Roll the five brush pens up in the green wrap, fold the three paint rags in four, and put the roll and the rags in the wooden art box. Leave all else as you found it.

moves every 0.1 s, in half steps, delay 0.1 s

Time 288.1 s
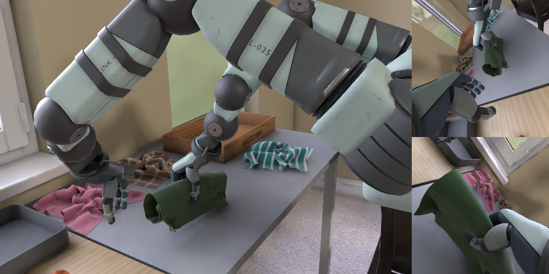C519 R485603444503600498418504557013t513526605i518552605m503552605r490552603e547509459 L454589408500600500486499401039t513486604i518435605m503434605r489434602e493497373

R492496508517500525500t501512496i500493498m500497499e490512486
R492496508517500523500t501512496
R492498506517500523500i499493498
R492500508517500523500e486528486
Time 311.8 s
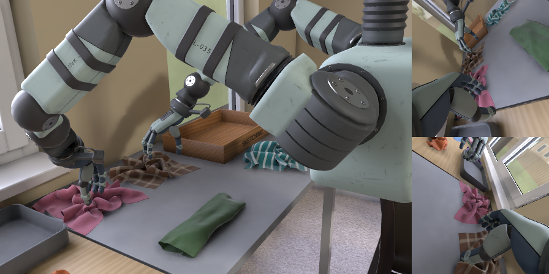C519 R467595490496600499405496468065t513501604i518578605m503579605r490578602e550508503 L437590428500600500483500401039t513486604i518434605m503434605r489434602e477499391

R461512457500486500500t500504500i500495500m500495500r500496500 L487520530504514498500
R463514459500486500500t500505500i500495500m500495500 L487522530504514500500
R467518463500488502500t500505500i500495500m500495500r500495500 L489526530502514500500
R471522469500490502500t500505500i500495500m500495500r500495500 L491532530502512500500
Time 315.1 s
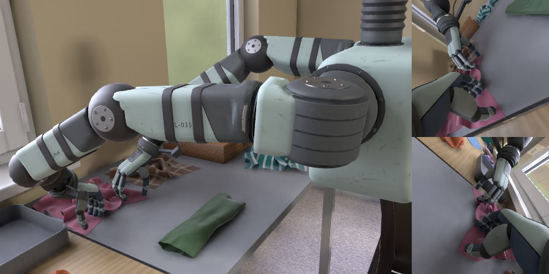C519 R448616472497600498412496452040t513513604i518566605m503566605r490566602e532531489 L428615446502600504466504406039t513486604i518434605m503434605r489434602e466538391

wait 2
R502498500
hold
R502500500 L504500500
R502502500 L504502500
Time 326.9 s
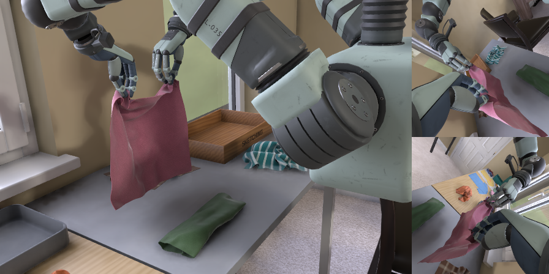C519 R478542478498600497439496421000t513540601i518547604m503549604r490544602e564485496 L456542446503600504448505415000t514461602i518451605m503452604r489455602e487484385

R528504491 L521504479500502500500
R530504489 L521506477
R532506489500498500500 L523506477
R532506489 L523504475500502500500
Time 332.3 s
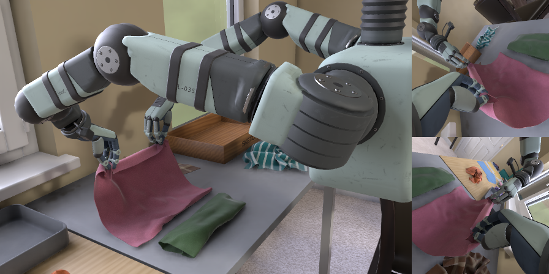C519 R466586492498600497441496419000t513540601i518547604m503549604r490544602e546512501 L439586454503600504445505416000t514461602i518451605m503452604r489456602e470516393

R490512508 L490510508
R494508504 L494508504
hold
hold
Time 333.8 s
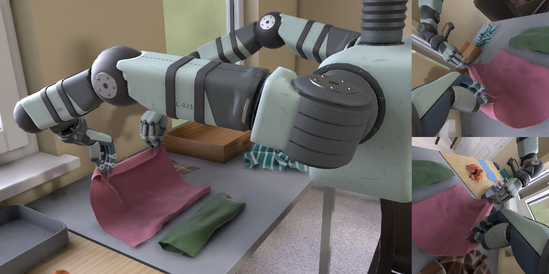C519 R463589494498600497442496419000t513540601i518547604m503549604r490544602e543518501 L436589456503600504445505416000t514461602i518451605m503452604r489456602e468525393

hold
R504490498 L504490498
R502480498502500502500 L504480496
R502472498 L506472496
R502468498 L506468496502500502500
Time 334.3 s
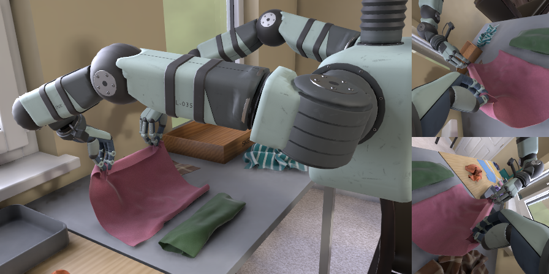C519 R463586494497600497442496419000t513540601i518547605m503549604r490544602e543516500 L436586456503600504445505416000t514461602i518451605m503452604r489456602e468523393

R502464498502500502500 L504464496502500504500
R500462500502500504500 L504462496
R500462500502502504500 L506464496502500504500
R500464500502500504500 L504466498
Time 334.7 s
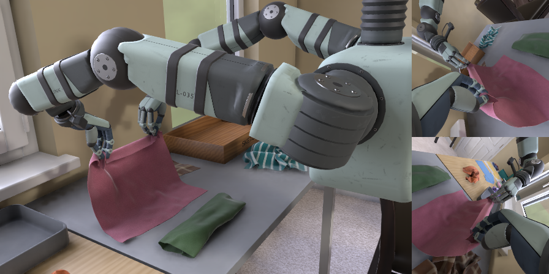C519 R462579494495600499442496419000t513540601i518547605m503549604r490544602e544512500 L436578455501600505445505416000t514461602i518451605m503452604r489456602e469518392

R498468500502500504500 L502468500502500504500
R494470502504500504500 L498472498504500506500
R492470504504500506500 L496474502504500506500
R488470506504500508500 L492472506504500506500
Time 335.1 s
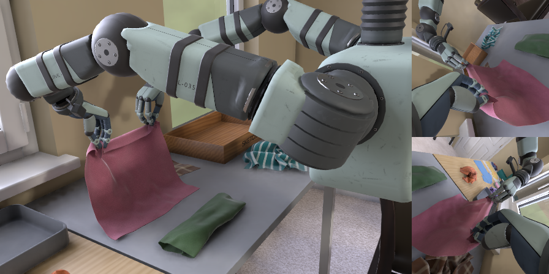C519 R461572495492600501442497419000t513540601i518547605m503549604r490544602e545508499 L436572455497600508445505416000t514461602i518451605m503452604r489456602e470513391

R486472508506500508500 L490474506504500508500
R486474508506500506500 L488480506504500508500
R490480508504502506500 L492484506504500506500
R494486504 L496490504504500504500
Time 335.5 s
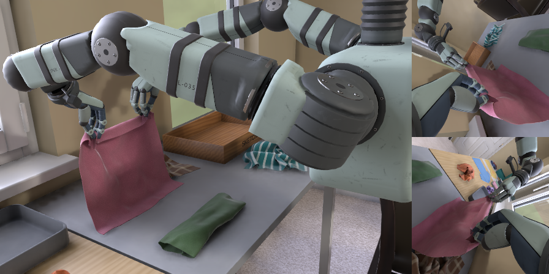C519 R457566497487599505442496419000t513540601i518547605m503549604r490544602e545507498 L432567457492599511445505417000t514461602i518451605m503452604r489456602e470512391

R498492502502500502500 L500492502
hold
hold
hold
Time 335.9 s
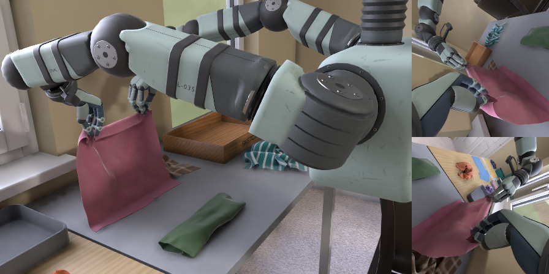C519 R456565497486599506441497419000t513540601i518547605m503549604r490544602e544507497 L431566458491599512445505417000t514461602i518451605m503452604r489456602e470513391

hold
hold
hold
hold
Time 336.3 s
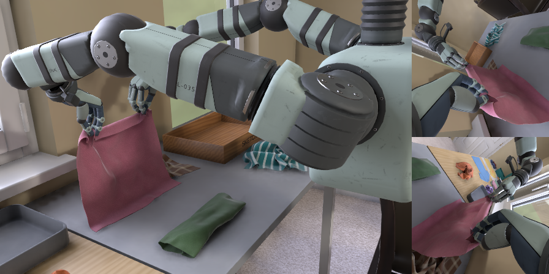C519 R456565497486599506441497419000t513540601i518547605m503549604r490544602e545507497 L431566458491599512445505417000t514461602i518451605m503452604r489456602e470513391

hold
R510482496498500500500 L508482496
R516464494 L514464494498500500500
R524452489496500498500 L522450491498500498500
R528446487 L526444489498500496500
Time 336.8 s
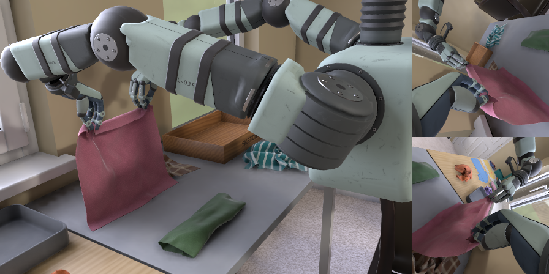C519 R458560497486599505441496419000t513540601i518547605m503549604r490544602e546504497 L433561457491599511445505417000t514461602i518451605m503452604r489456602e471510390

R528448487496500498500 L526448487498500496500
R529456483496500496500 L526456485496500496500
R531468481496500496500 L527466483496500496500
R533476479496500496500 L531474479498500496500
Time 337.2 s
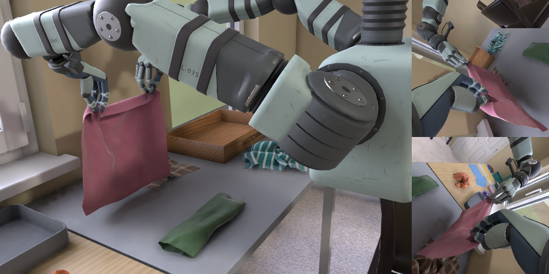C519 R465550493489599501441495419000t513540601i518547605m503549604r490544602e553496497 L438550454495599509445505417000t514461602i518451605m503452604r489456602e474501387

R537478475496500494500 L537478475498500494500
R539480471496500494500 L541480473496500494500
R541482471496500494500 L545482471496500494500
R543484471496498494500e530484507 L545484471496500494500
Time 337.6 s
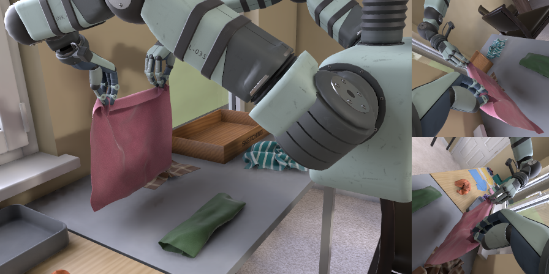C519 R473546487493600499441495419000t513540601i518547605m503549604r490544602e560489497 L447545449499600507446505416000t514461602i518451605m503452604r489456602e480491384

R543486471496500494500 L545486469496500496500
R541488471496500496500 L543490471496500496500
R537490473 L541492473
R535494475498500498500 L535494475
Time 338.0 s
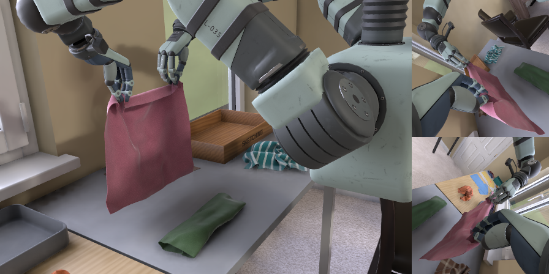C519 R482543481496600496441495419000t513540601i518547605m503549604r490544602e568485498 L456543442502600504446505416000t514461602i518451605m503452604r489456602e488482383

R533498477 L533496477500502498500e521478483
R531498479 L531498477e519480481
R529498477 L531500477
R529500477 L531500479
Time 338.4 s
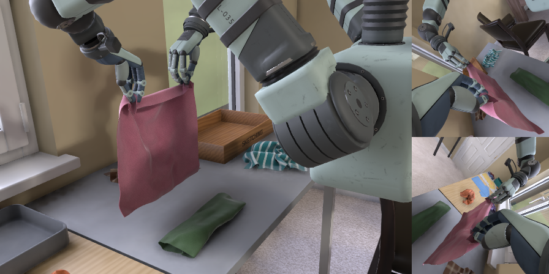C519 R488543476497600496441495419000t513540601i518547605m503549604r490544602e574482497 L462543438503600504445505417000t514461602i518451605m503452604r489456602e494477380

R529502481 L529500481
R527500481 L527502481
R523502483 L523502483
R520502485 L520502485
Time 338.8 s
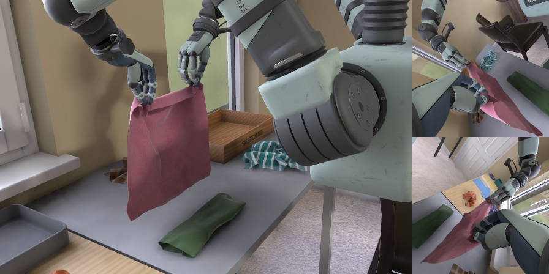C519 R494543473496600496441495419000t513540601i518547605m503549604r490544602e578480497 L468544434503600504445505417000t514461602i518451605m503452604r489456602e498474379

R514502490 L514502490
R510502494 L510502494
R504506498 L504504496
R500508500 L500508500
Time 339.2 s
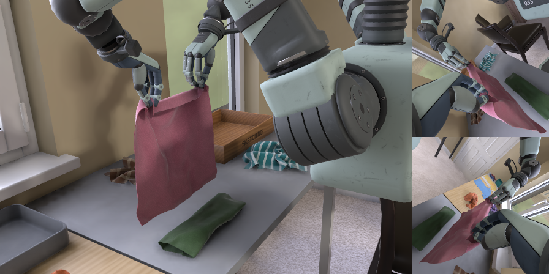C519 R496544471497600496441495419000t513540601i518547605m503549604r490544602e580479497 L470544433503600504445505417000t514461602i518451605m503452604r489456602e501472379

R496512502 L498514502
R494516504 L496516504
R494518506 L492518504
R492518506 L490518506
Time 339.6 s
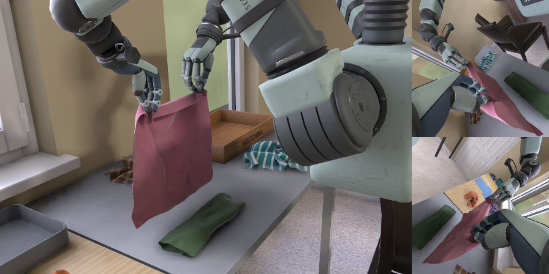C519 R495547472497600496441495419000t513540601i518547605m503549604r490544602e578480497 L469548433503600504445505417000t514461602i518451605m503452604r489456602e500473381

R490520506 L490520506
R490520506 L490520506
R488518508 L488518508
R484516512 L484518512
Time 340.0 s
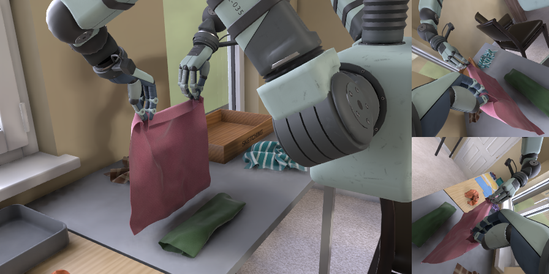C519 R492552474497600496441495419000t513540601i518547605m503549604r490544602e575482498 L466552435503600504445505417000t514461602i518451605m503452604r489456602e497476383

R480518515 L480518515
R477520517 L477518517
R477522517 L477520517
R479522517 L476522515
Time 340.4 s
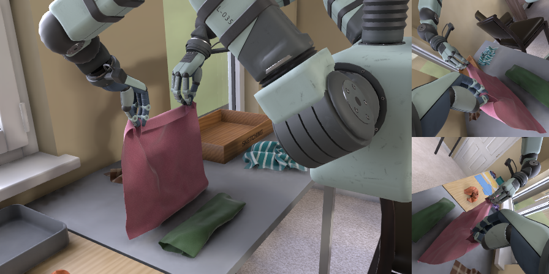C519 R486557478497600496441495419000t513540601i518547605m503549604r490544602e568486500 L460557439503600504445505417000t514461602i518451605m503452604r489456602e490481386

R479520517 L478522515
R479520517 L478522515
R480524515 L478524515
R480526515 L480524515
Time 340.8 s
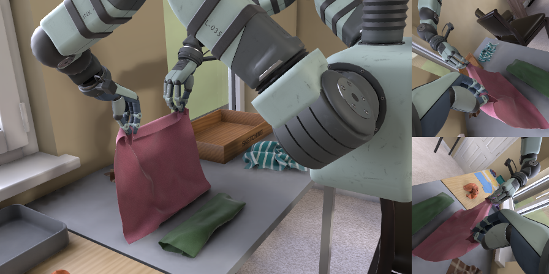C519 R482561481497600496441495419000t513540601i518547605m503549604r490544602e564489500 L456562442503600504445505417000t514461602i518451605m503452604r489456602e486486387

R479526517 L480524515500500502500
R481526517 L480526515
R480526515 L480528515
R478526515 L479528517
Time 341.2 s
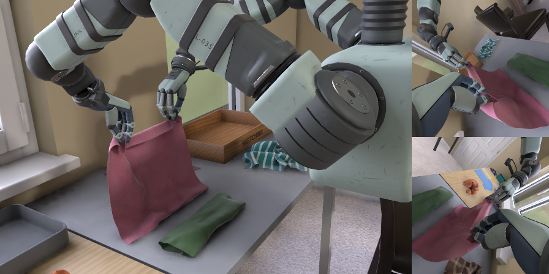C519 R477567485497600495441494419000t513540601i518547605m503549604r490544602e559495501 L451568446503600504445505417000t514461602i518451605m503452604r489456602e481492389

R477530517 L477530517
R475534519 L475532517
R475536521502500500500 L473536519
R473536521 L471538521
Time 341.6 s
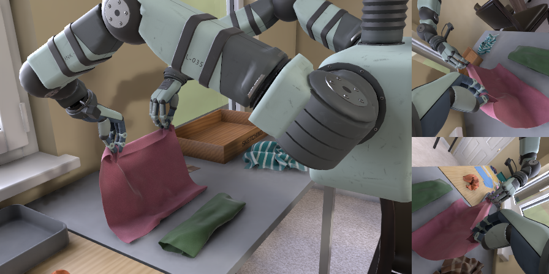C519 R471575489497600495441494419000t513540601i518547605m503549604r490544602e553502502 L445575450503600504445505417000t514461602i518451605m503452604r489456602e475501391

R471538521 L471538521
R473538519 L473538521
R477534519 L477534519
R481528517 L480530515
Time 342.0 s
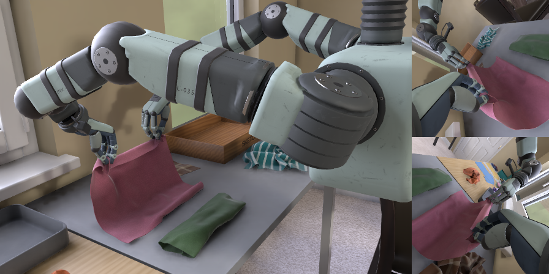C519 R464583493497600496441495419000t513540601i518547605m503549604r490544602e546512501 L438583455503600504445505417000t514461602i518451605m503452604r489456602e469516392

R484522510 L486522510
R490514506 L492514506
R498506504 L498506502
hold
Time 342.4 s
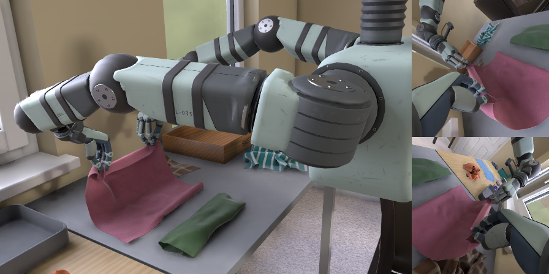C519 R460588496497600496441495419000t513540601i518547605m503549604r490544602e542520500 L434588457503600504445505417000t514461602i518451605m503452604r489456602e467527393

hold
hold
hold
R506490496 L508492496
R510482494 L512484494
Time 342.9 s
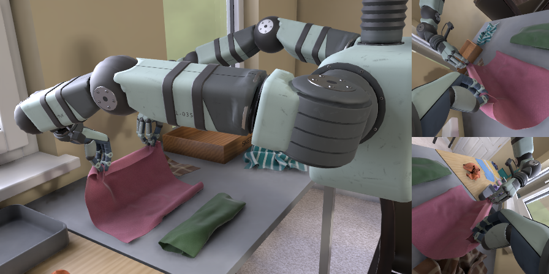C519 R460588496497600496441495419000t513540601i518547605m503549604r490544602e541520500 L434588457503600504445505417000t514461602i518451605m503452604r489456602e467528393

R514476492 L516476492
R516472492 L518470489
R516468490 L518468487
R516464490 L518468487
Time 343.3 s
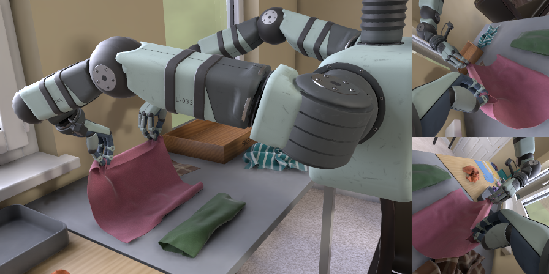C519 R463581494497600496441495419000t513540601i518547605m503549604r490544602e545513501 L437582455502600504445505417000t514461602i518451605m503452604r489456602e469519392

R516464490 L518466489
R516464490 L518464489
R514466492 L518466491
R512466492 L514468492
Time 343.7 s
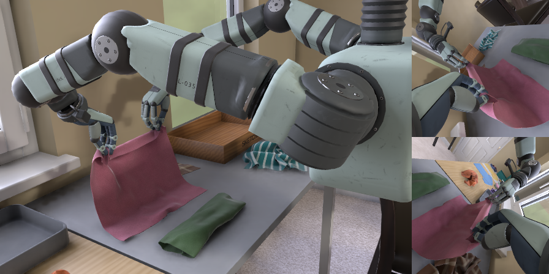C519 R465575492497600496441495419000t513540601i518547605m503549604r490544602e547508501 L439575454502600504445505417000t514461602i518451605m503452604r489456602e470512391

R510466494 L512468492
R510466494 L510466492
R510466494 L510468494
R508468494 L510468496
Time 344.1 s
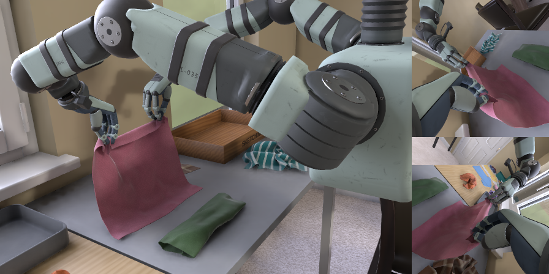C519 R467567491497600496441495419000t513540601i518547605m503549604r490544602e551502500 L441568452502600504445505417000t514461602i518451605m503452604r489456602e473505389

R506476496 L508474496
R506482498 L506482496
L504492498
L504496500
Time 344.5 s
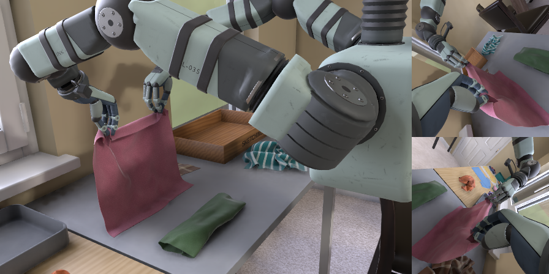C519 R468563490497600496441495419000t513540601i518547605m503549604r490544602e552500500 L442564452502600504445505417000t514461602i518451605m503452604r489456602e473503388

R502498500
hold
hold
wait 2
R498506502 L500506502
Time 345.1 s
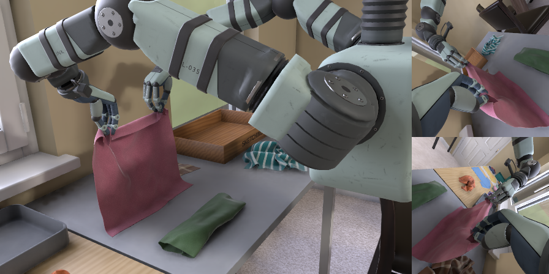C519 R468563491497600496441495419000t513540601i518547605m503549604r490544602e552500500 L442564452502600504445505417000t514461602i518451605m503452604r489456602e474503388

R494514504 L494512504
R490520506500500502500 L488518506
R486524508502500504500 L484524508502500502500
R484528510 L484528510502498504500
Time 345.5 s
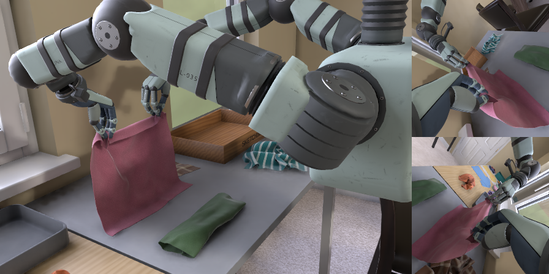C519 R465567492496600496441495419000t513540601i518547605m503549604r490544602e549504500 L439568454502600505445505417000t514461602i518451605m503452604r489456602e471508389

R484530512502500504500 L484530512502498504500
R484532510504500504500 L484530512502500504500
R484532512504500504500 L484530510504500506500
R484532510504500506500 L484530510504500506500
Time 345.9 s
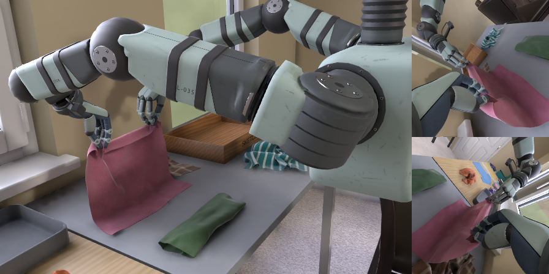C519 R461573495494600498441495419000t513540601i518547605m503549604r490544602e546509500 L435574456500600506445505416000t514461602i518451605m503452604r489456602e469514391

R486532510504500508500 L486530512504500508500
R486532512506500508500 L486532510506500510500
R486534512506500508500 L486534510506500510500
R486532510506500508500 L488536510504498508500
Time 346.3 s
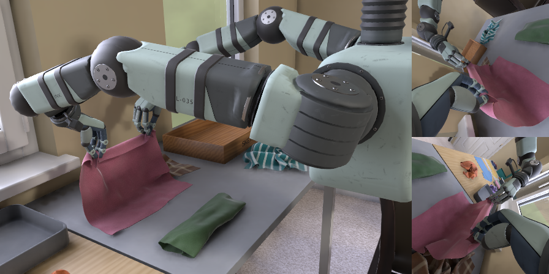C519 R457582498488599502442495419000t513540601i518547605m503549604r490544602e542516499 L430582459493599510445505417000t514461602i518451605m503452604r489456602e468523393

R490534506506500506500 L494534506504498506500
R500534500 L502532500
R510532496 L510534494
R518532491498500498500 L518532489498500498500
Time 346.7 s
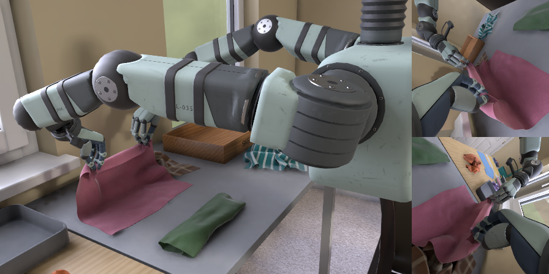C519 R455589499485599505442495419000t513540601i518547605m503549604r490544602e541520499 L429589461491599512446505416000t514461602i518451605m503452604r489456602e468526394

R522532485496500496500 L524532485
R523532483496500496500 L525530483498502496500
R525528483496500496500 L527526481496502494500
R525526483496500496500 L527526481496500494500
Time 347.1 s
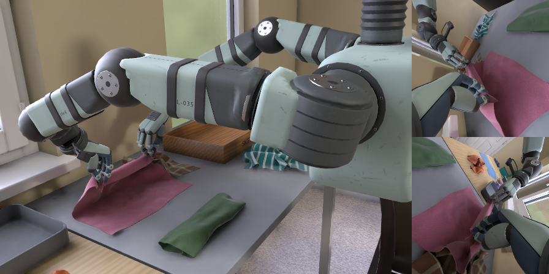C519 R460596496488599502442495419000t513540601i518547605m503549604r490544602e541521500 L433596458493599510445505417000t514461602i518451605m503452604r489456602e468525395

R525524483496500494500 L527524483496500494500
R527524481496500492500 L527524481496500494500
R527524481496500494500e506512512 L527524479496500494500
R525522483496500494500e506512510 L527520481496500494500
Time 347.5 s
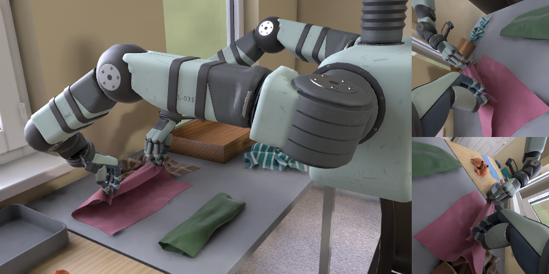C519 R466603492493600499441495419000t513540601i518547605m503549604r490544602e543521502 L439603453499600507446505416000t514461602i518451605m503452604r489456602e469523396

R524518485496500494500 L526516485496502494500
R518512487496500496500 L520512487496502494500
R514508490 L514510490
R508504494498500498500 L508504494
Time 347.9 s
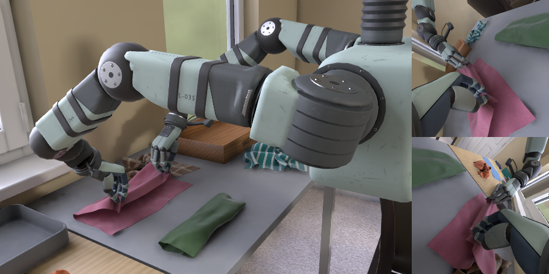C519 R469606489496600496441494419000t513540601i518547605m503549604r490544602e544522503 L443606451502600504445505417000t514461602i518451605m503452604r489456602e469524397

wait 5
L502498498
hold
hold
R510500496496498496500 L508498494498500494500
